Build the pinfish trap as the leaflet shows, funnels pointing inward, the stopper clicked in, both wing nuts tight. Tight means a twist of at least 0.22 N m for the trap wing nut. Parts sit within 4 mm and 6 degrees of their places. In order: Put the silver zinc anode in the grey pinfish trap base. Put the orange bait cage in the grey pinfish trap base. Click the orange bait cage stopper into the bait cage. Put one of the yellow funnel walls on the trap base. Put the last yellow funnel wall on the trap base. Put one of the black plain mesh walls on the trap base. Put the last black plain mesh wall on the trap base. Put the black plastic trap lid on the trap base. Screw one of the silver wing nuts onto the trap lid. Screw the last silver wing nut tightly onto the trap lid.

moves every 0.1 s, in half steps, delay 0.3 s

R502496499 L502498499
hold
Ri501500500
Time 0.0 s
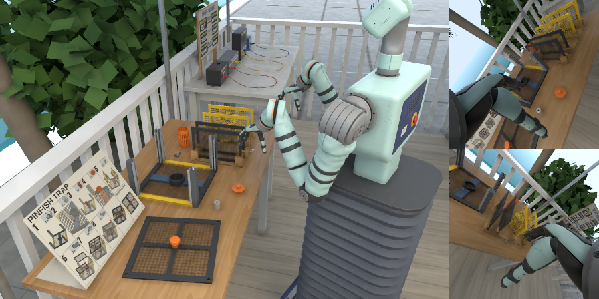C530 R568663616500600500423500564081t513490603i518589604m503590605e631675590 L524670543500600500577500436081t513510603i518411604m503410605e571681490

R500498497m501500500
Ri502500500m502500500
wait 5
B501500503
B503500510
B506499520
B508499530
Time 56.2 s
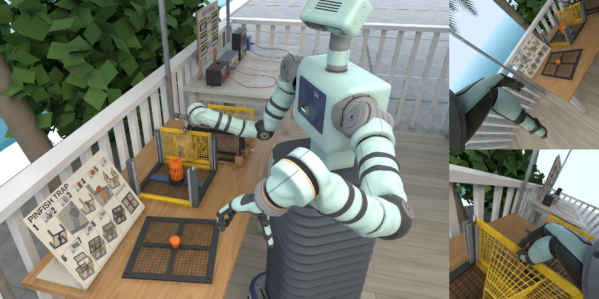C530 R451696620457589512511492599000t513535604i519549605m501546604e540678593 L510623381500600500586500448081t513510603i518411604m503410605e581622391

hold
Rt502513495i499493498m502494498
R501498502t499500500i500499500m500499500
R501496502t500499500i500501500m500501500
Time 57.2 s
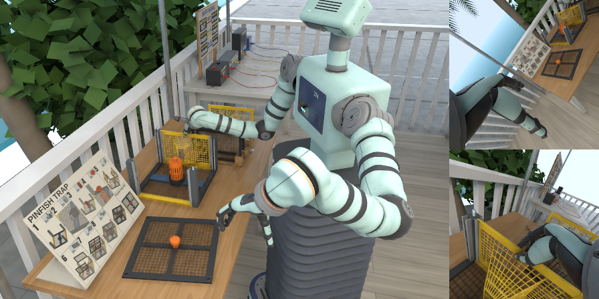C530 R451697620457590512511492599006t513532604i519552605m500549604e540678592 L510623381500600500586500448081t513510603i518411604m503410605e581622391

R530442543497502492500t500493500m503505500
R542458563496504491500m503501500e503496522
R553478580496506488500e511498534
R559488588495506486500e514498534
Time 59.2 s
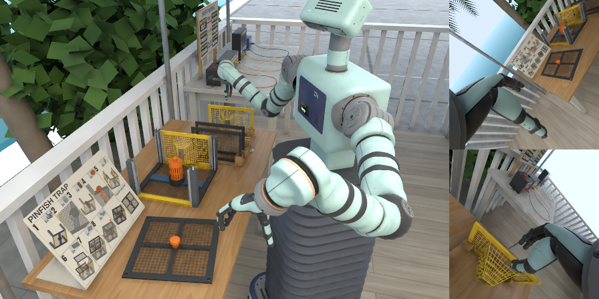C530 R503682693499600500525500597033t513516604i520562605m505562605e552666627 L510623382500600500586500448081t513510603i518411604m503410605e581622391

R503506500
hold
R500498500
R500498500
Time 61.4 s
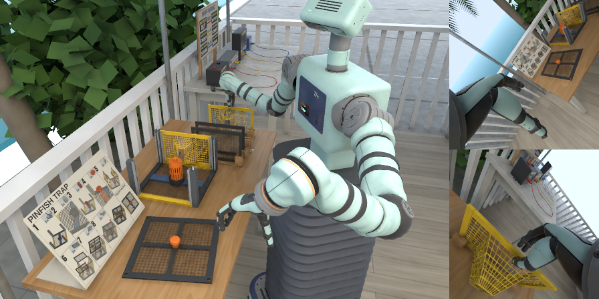C530 R505697695500600500527500596017t513524604i520553605m506553605e557668627 L510623382500600500586500448081t513510603i518411604m503410605e581622391

Rt500504500i500494500m500498500
Rt500504500i500494500m500500499
Rt500505500i500500499
Rt500505500
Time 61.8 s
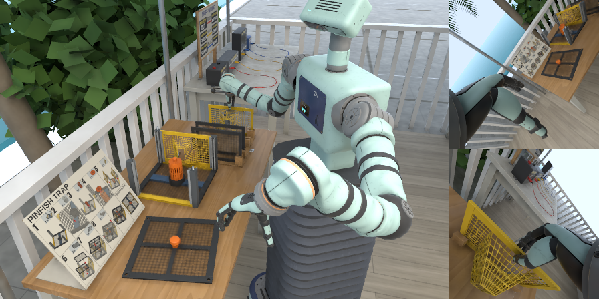C530 R505698695500600500526500596007t513528604i520548606m506547606e557668627 L510623382500600500586500448081t513510603i518411604m503410605e581622391

Rt501509497i498491497m499494498
Rt502519491i496485495m499488495
R501498502t503526486i495480492m499484492
Rt503526486m499486492
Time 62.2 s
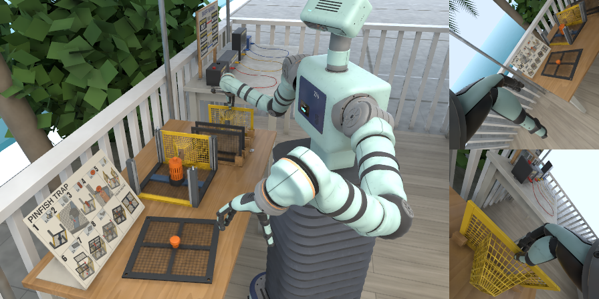C530 R505698695500600500526500596004t513532605i521548606m506548605e557668627 L510623382500600500586500448081t513510603i518411604m503410605e581622391

Rt504527486
hold
hold
Rt506527486i497486494
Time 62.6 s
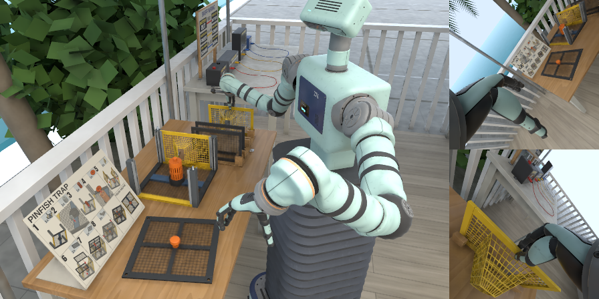C530 R505698695500600500526500596000t512532604i520545606m502545605e557668627 L510623382500600500586500448081t513510603i518411604m503410605e581622391

hold
hold
hold
Rt503528486i492486494
Rt502528486i493489496
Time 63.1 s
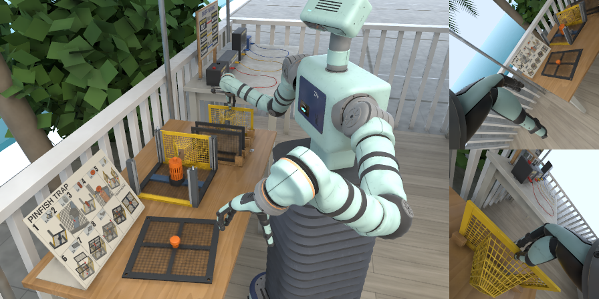C530 R505698695500600500526500596000t514532604i524544606m502544604e557668627 L510623382500600500586500448081t513510603i518411604m503410605e581622391

hold
hold
hold
hold
R502476499
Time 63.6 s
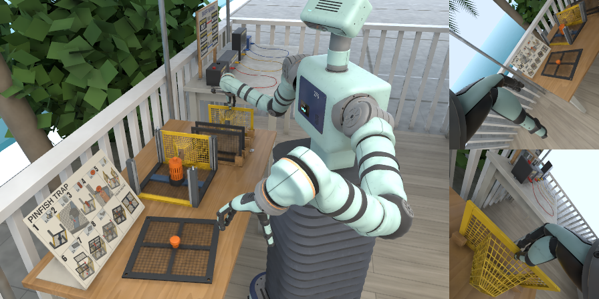C530 R505698695500600500526500596000t513532604i520545606m502545604e557668627 L510623382500600500586500448081t513510603i518411604m503410605e581622391

R500450497500498500500
R495422496500494500500t505527486
R491404494499490498500e475486510
R483398490500480500500
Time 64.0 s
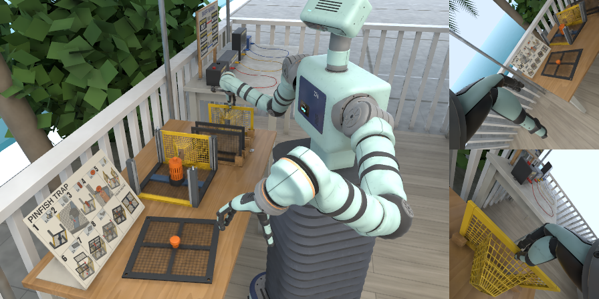C530 R504694695500600500525500597000t513532604i520545607m502545604e556668627 L510623382500600500586500448081t513510603i518411604m503410605e581622391

R476402487500470500500t503527486
R474414484499466498500t501527487m502490494
R471422483499464498500
R471426483498464501500e477476516
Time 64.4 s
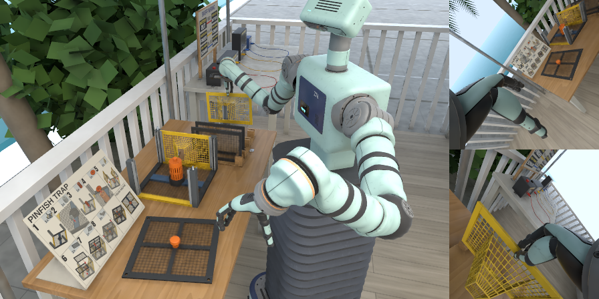C530 R501673693500600501511499599000t515533604i520546607m502544604e551664629 L510623382500600500586500448081t513510603i518411604m503410605e581622391

R470428482498464501500e477474516
R467436477500464500500
R464446474500464500500
R458456468498464501500
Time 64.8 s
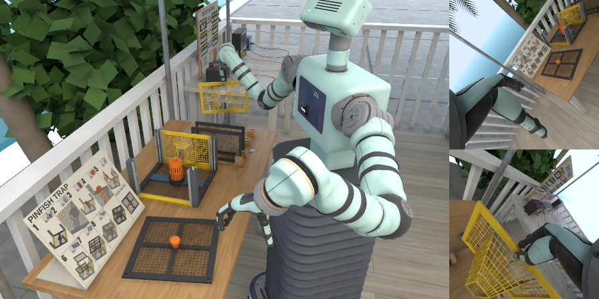C530 R494657689500600500483500599000t514533604i520547607m501544604e545659632 L510623382500600500586500448081t513510603i518411604m503410605e581622391

R451466461498464501500
R447476456498464501500
R445484453498464501500e482490498
R444488451498464501500
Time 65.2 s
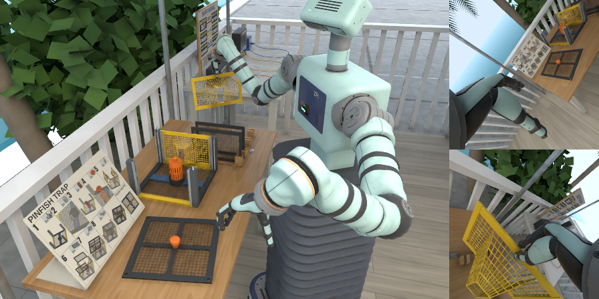C530 R484648681501600500457500590000t514533604i520547607m501544604e538656633 L510623382500600500586500448081t513510603i518411604m503410605e581622391

R444488451498462501500
R443488450498462501500
R443490450498464501500
R443490450500464503500
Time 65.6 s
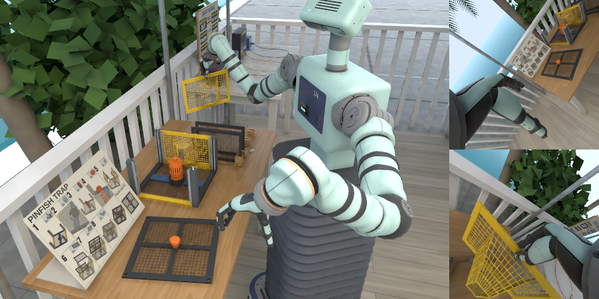C530 R471645671501600500433501574000t514533604i520547607m501544604e533653632 L510623382500600500586500448081t513510603i518411604m503410605e581622391

R443490447500464503500
R448490446498464501500
R450492442498464501500
R453494440498464501500
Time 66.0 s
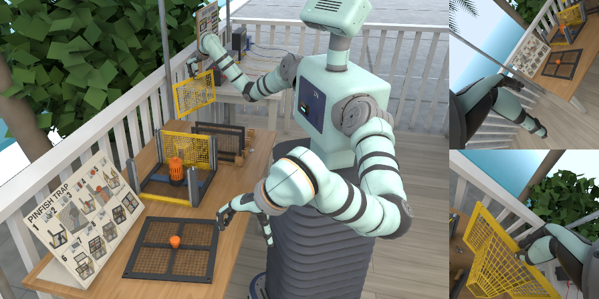C530 R458644659500600500415500553000t514533604i520547607m501544604e527650631 L510623382500600500586500448081t513510603i518411604m503410605e581622391

R455496439498462501500
R458496437498462501500
R460498435500464500500
R463498433498464501500
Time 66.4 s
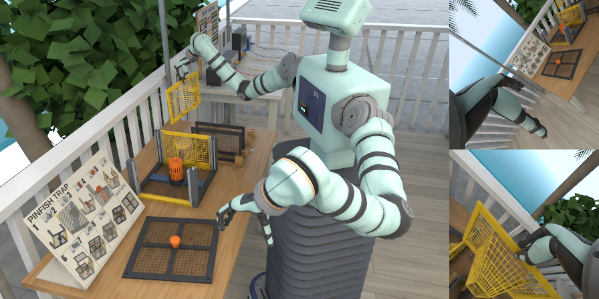C530 R446643646501600500404501527000t514533604i520547607m501544604e521648628 L510623382500600500586500448081t513510603i518411604m503410605e582622391

R466496431498464501500
R472496429498464501500
R477498426498464501500
R480496426498464501500e474500467
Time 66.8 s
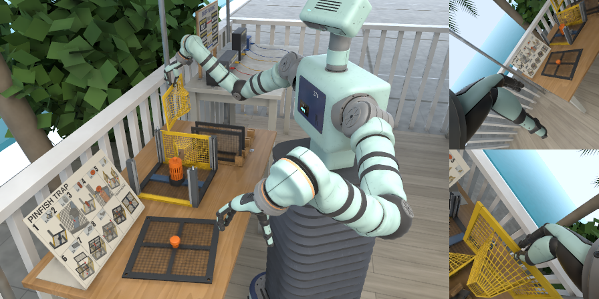C530 R438643632501600500400501500000t514533604i520547607m501544604e515646623 L510623382500600500586500448081t513510603i518411604m503410605e582622391

R483496427498464501500
R482496425498462501500
R482496425500462500500
R484496425500464500500
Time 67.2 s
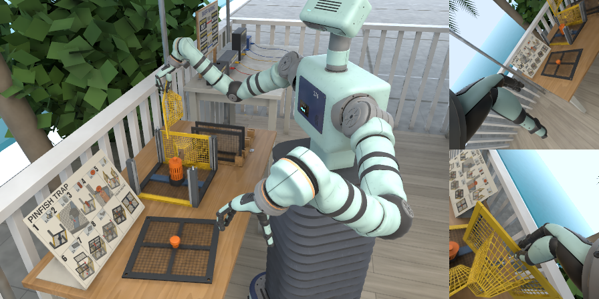C530 R432643615500600500404500472000t514533604i520547607m501544604e510645617 L510623381500600500586500448081t513510603i518411604m503410605e582622391

R489496425498464501500
R496496425498464501500e478494462
R502496426498464501500e480496461
R506496425500464500500e482496464
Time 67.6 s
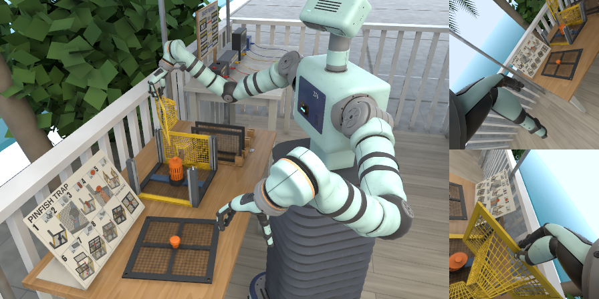C530 R428643598500600500416500446000t514533604i520547607m501544604e504643610 L510623381500600500586500448081t513510603i518411604m503410605e582622391

R511496424500464500500
R512496423497464500500
R513496425497464500500
R513496425500464500500
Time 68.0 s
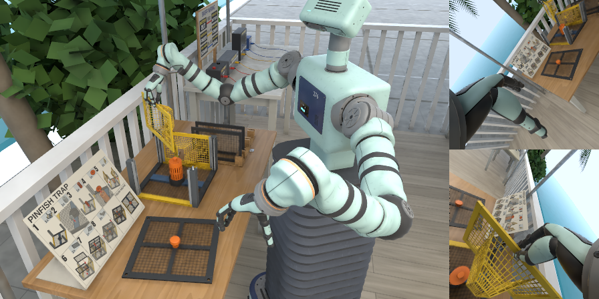C530 R429643581500600501434500425000t514533604i520547607m501544604e501642603 L510623381500600500586500448081t513510603i518411604m503410605e582622391

R512496426500464500500e483490455
R512496430499466498500e485488454
R512496440497470500500e488488462
R509500460498480501500
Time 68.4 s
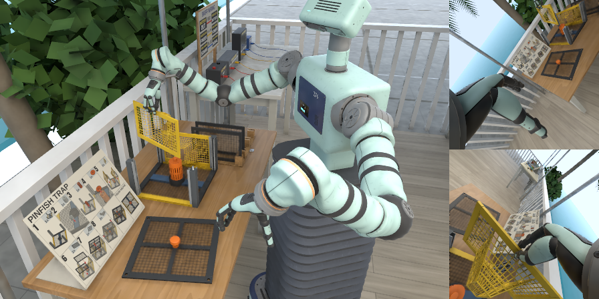C530 R431643564500600500457500410000t514533604i520547607m501544604e497640595 L510623381500600500586500448081t513510603i518411604m503410605e582622391

R506506477500488500500
R504508492500494500500
R503504500
R502500503
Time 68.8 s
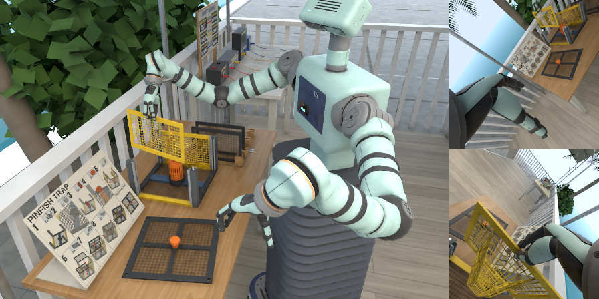C530 R432644553500600500472500404000t514533604i520547607m501544604e496639589 L510623381500600500586500448081t513510603i518411604m503410605e582622391

hold
hold
hold
hold
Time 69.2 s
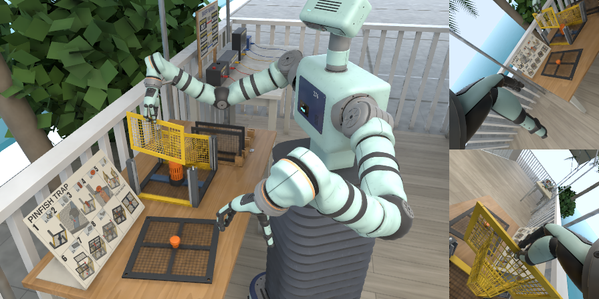C530 R432645553500600500473500404000t514533604i520547607m501544604e496640589 L510623381500600500586500448081t513510603i518411604m503410605e582622391

hold
hold
R503498505
hold
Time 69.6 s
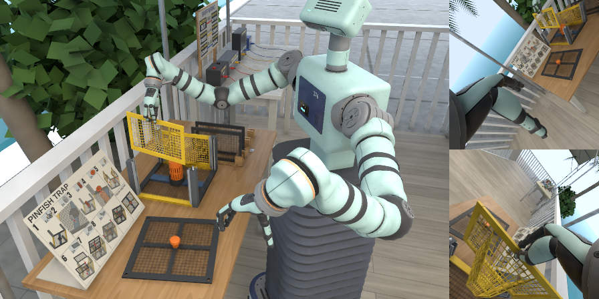C530 R433645553500600500473500404000t514533604i520547607m501544604e496640589 L510623381500600500586500448081t513510603i518411604m503410605e582622391

hold
hold
R504500502500494500500
R507504503498488501500
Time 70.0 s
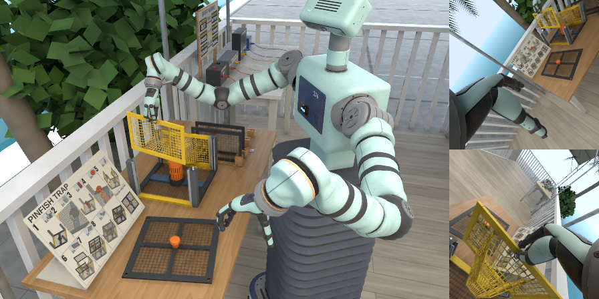C530 R433645553500600500473500404000t514533604i520547607m501544604e496640589 L510623381500600500586500448081t513510603i518411604m503410605e582622391

R508508504498486501500
R506510505498486501500
R505510504498486501500
R507512503498488501500
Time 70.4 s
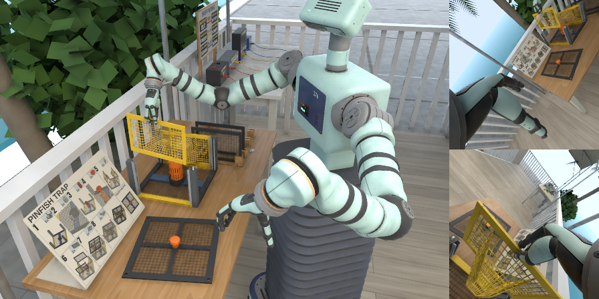C530 R433647553500600499480499402000t514533604i520547607m501544604e496640589 L510623381500600500586500448081t513510603i518411604m503410605e582622391

R505514504
R502516503
R504516502
R504514502
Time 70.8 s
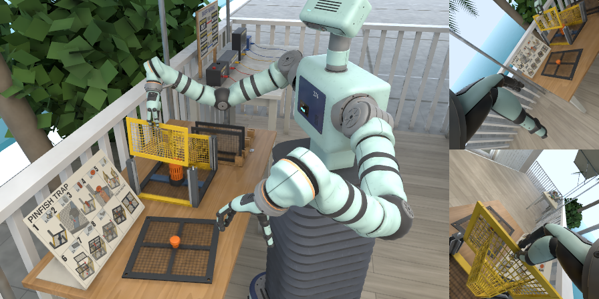C530 R434650554499600498488498401000t514533604i520547607m501544604e497641589 L510623381500600500586500448081t513510603i518411604m503410605e582622391

R507510503
R510506500
R512504499500498500500
R507506500499498498500
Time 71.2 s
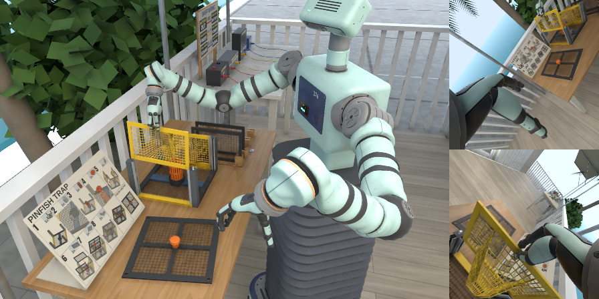C530 R434654554499600498488498401000t514533604i520547607m501544604e498644589 L510623381500600500586500448081t513510603i518411604m503410605e582622391

R500508503499500496500
R495510503498500494500
R495508503
R498504504499500498500
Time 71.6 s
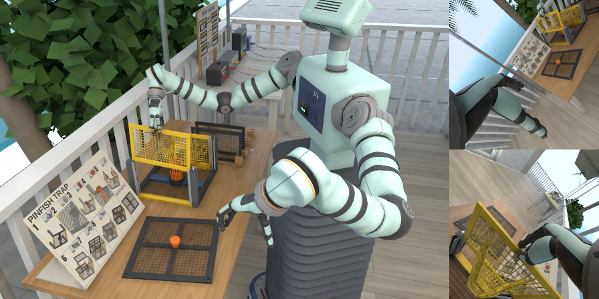C530 R435656553501600498489498401000t514533604i520547607m501544604e499645589 L510623381500600500586500448081t513510603i518411604m503410605e582622391

hold
R502496503
hold
hold
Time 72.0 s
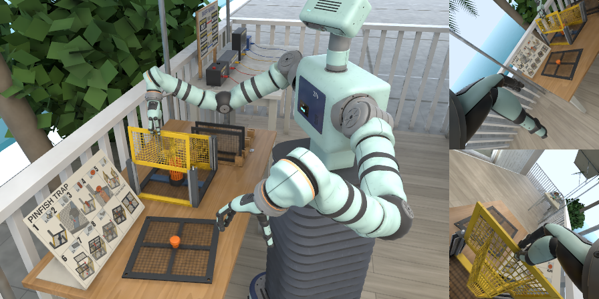C530 R434658554503600497489497401000t514533604i520547607m501544604e498644588 L510623381500600500586500448081t513510603i518411604m503410605e582622391

R497518502500500497500e500502486
R494542502499502496500
R495562503499502496500
R498576504500500497500
R500588503
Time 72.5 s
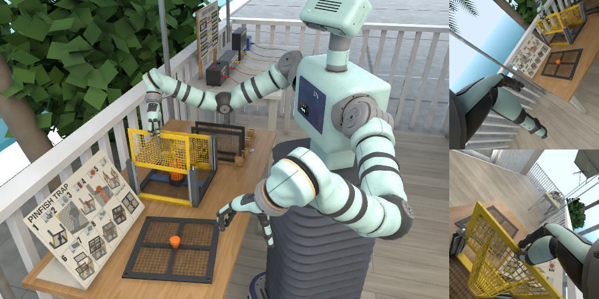C530 R433663554505600497488497401000t514533604i520547607m501544604e499645586 L510623381500600500586500448081t513510603i518411604m503410605e582622391

R502592503
R504586502
R504576502
R502556503
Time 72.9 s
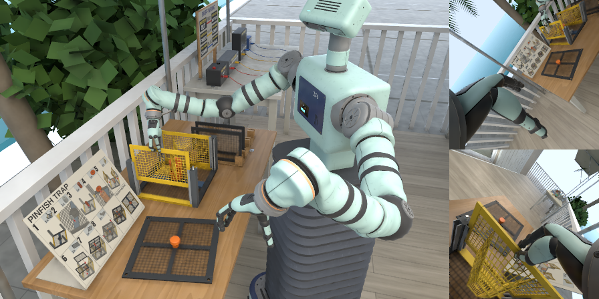C530 R433683554507600497488497401000t514533604i520547607m501544604e501649584 L510623381500600500586500448081t513510603i518411604m503410605e582622391

R502534503
R503516500
R503506500
hold
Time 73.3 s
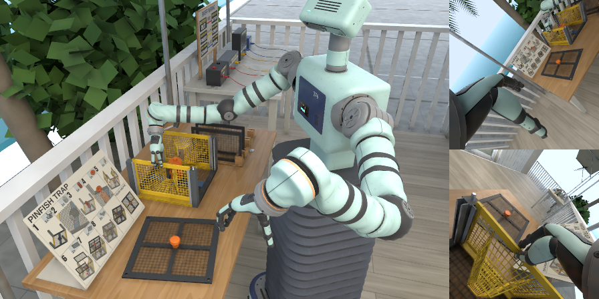C530 R433696554507600497488498401000t514533604i520547607m501544604e502651584 L510623381500600500586500448081t513510603i518411604m503410605e582622391

hold
hold
Rt502521491i498490496m502492495
R502496503t501507498i499496499m501497499
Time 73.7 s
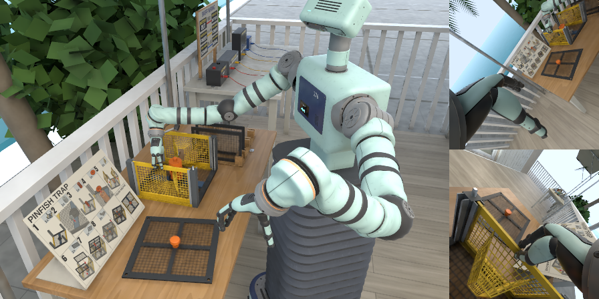C530 R433697554506600497488498401000t514533604i521547607m501544604e502651584 L510623381500600500586500448081t513510603i518411604m503410605e582622391

Rt500499500i500501500m500501500
R502494503t500499500i499501500
Rt500499499i500503500m499502499
R502490503t500499499i500503500m499502500
R503474505t499496500i500508500m500507501
R509456509t499489500i500515498m501513502
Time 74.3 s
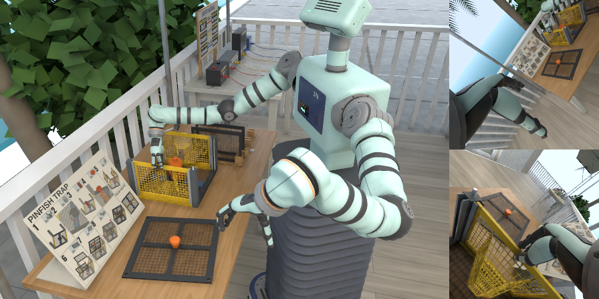C530 R433697554506600497488498401004t514530605i520547607m501546604e502651584 L510623381500600500586500448081t513510603i518411604m503410605e582622391

R519444523500502500500t499487500i500516496m503516501
R531442544t499491500i500511498m502510500
R546458566500504500500i500505500m503504500e532532539
R556478580500504500500i500500501m503500500
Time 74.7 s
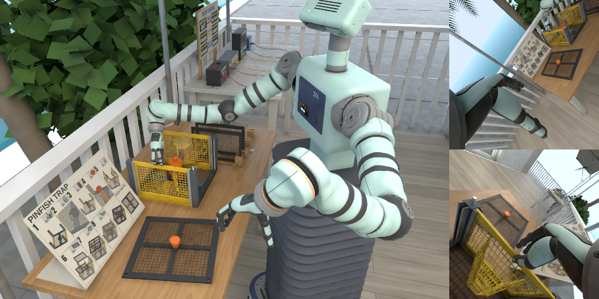C530 R435689556506600497487498401025t513521605i520558606m501558606e504653586 L510623381500600500586500448081t513510603i518411604m503410605e582622391

R561488587500504500500
R562492589500504500500m501500500
R564494587500504500500
R564494587500504500500e555516564
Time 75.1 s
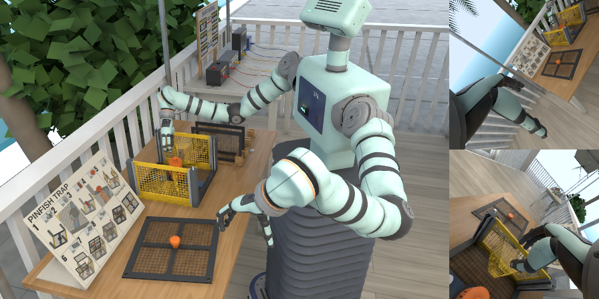C530 R446683572504600498484498401033t513517605i520563606m505562605e514661597 L510623381500600500586500448081t513510603i518411604m503410605e582622391

R562494589502504499500e555510561
R561494587502504499500
R562494586500504500500
R562494589500504500500
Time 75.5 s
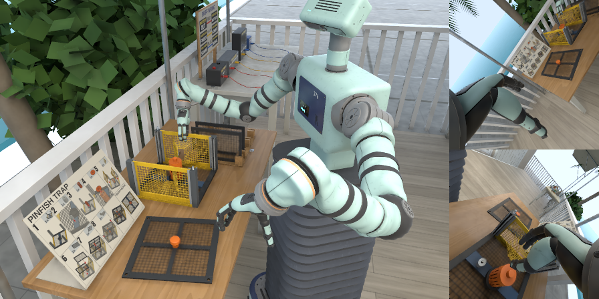C530 R461681593502600499480499402033t513516605i520562606m505562605e526665612 L510623381500600500586500448081t513510603i518411604m503410605e582622391

R562494589500504500500e560492551
R561494587501506502500e560492544
R562494586e560488544
R560496582502504499500e555486540
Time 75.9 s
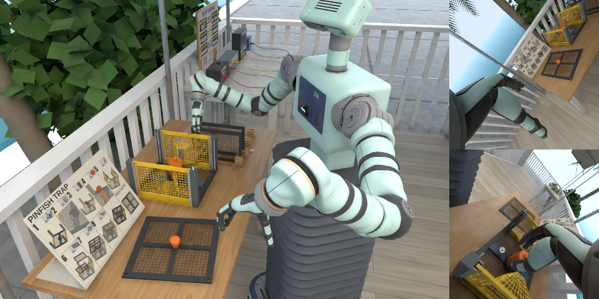C530 R472680609501600499477499403033t513516605i520562606m505562605e540664625 L510623381500600500586500448081t513510603i518411604m503410605e582622391

R548508569502504499500e548490527
R537520552e541492520
R523526530502502499500e526500506
R511526512
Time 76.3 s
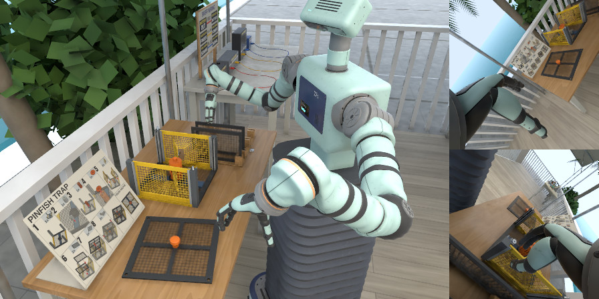C530 R485681626500600499474500403033t513516605i520562606m505562605e553662632 L510623382500600500586500448081t513510603i518411604m503410605e581622391

R502516503
R501506502
R503502500
hold
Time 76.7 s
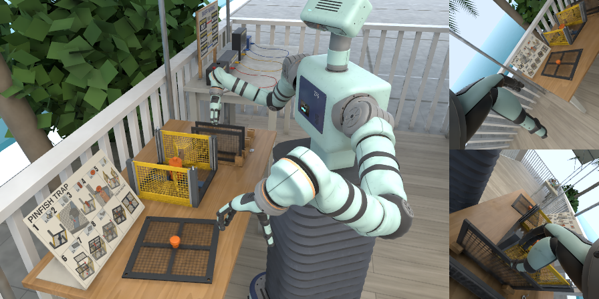C530 R487686630501600500473500404033t513516605i520562606m505562605e556663632 L510623382500600500586500448081t513510603i518411604m503410605e581622391

hold
hold
hold
hold
R500496500
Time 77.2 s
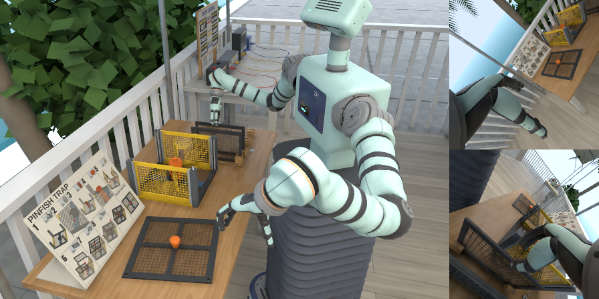C530 R487687630501600500473500404033t513516605i520562606m505562605e556663632 L510623381500600500586500448081t513510603i518411604m503410605e581622391

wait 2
R502498499
hold
R503500500t500503500i500496500m500497500
R501512502500498503500t500506500i500494500m500495500
R498528501i500494500m500495500
